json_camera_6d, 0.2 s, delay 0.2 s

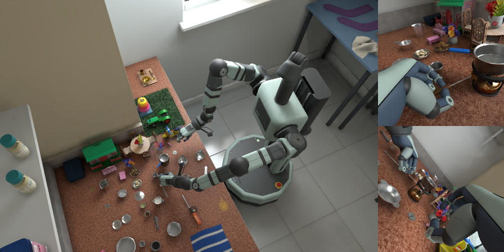R -43 87 1664, -41 65 64, -76 14 -64, 13, tips 15 22 91, 14 57 92, 5 36 62, -8 34 55. L -131 262 1625, -14 -15 98, 97 -22 10, 0, tips 15 -29 90, 16 -45 92, 5 -36 57, -8 -35 51. Base. Camera 1557, -1 -50 -87
{"right": {"position": [-0.043, 0.087, 1.664], "rotation": [0.508, 0.744, -0.433, -0.756, 0.145, -0.639], "gripper": 0.013, "thumb": [0.015, 0.022, 0.091], "index": [0.014, 0.057, 0.092], "middle": [0.005, 0.036, 0.062], "ring": [-0.008, 0.034, 0.055]}, "left": {"position": [-0.131, 0.262, 1.625], "rotation": [-0.196, -0.964, -0.181, 0.970, -0.217, 0.105], "gripper": 0.000, "thumb": [0.015, -0.029, 0.090], "index": [0.016, -0.045, 0.092], "middle": [0.005, -0.036, 0.057], "ring": [-0.008, -0.035, 0.051]}, "base": [0.000, 0.000, 0.000]}

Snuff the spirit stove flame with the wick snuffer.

{"right": {"position": [-0.043, 0.087, 1.664], "rotation": [0.508, 0.745, -0.433, -0.756, 0.145, -0.639], "gripper": 0.013, "thumb": [0.015, 0.021, 0.091], "index": [0.014, 0.057, 0.092], "middle": [0.005, 0.036, 0.062], "ring": [-0.008, 0.034, 0.055]}, "left": {"position": [-0.132, 0.250, 1.628], "rotation": [-0.179, -0.961, -0.213, 0.975, -0.202, 0.093], "gripper": 0.000, "thumb": [0.015, -0.031, 0.089], "index": [0.017, -0.043, 0.091], "middle": [0.005, -0.036, 0.057], "ring": [-0.008, -0.035, 0.051]}, "base": [0.000, 0.000, -0.001]}
